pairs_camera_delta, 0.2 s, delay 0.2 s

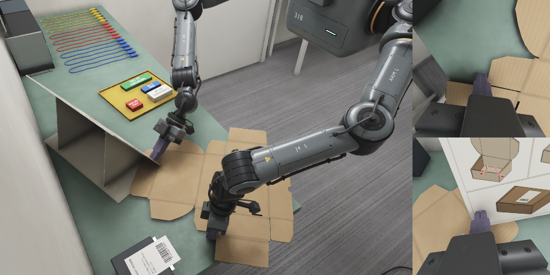R -171 62 1006, -51 86 4, -76 -47 45, 0. L 16 272 843, -18 76 62, 13 -61 78, 0. Base. Camera 1622, 3 -71 -70

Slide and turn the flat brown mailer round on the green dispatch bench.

R: position x=-5 y=+6 z=+3 rotation rx=+0.5 ry=+0.1 rz=+0.0 grip=+5 | L: position x=-1 y=-3 z=+5 rotation rx=+0.5 ry=+0.0 rz=+0.1 grip=+1 | base forward=+0 left=+0 turn_left=+0.0
